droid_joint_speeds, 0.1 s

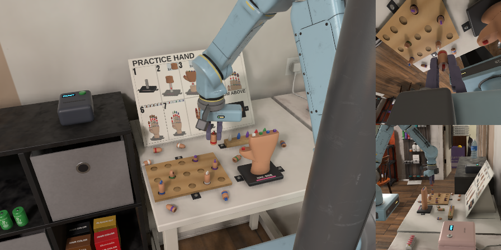R joints -7 20 10 121 -17 44 30, 454 110 149, 1 1 -100, -36 -93 -1, 16. Torso joints 472. Base. Camera -216 359 608, 83 -23 -51, -28 -96 -3

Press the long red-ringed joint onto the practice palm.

[-0.03, -0.14, -0.42, 0.21, 0.27, -0.11, 1.06, 0.91, 0.000, 0.000, 0.000, 0.00]
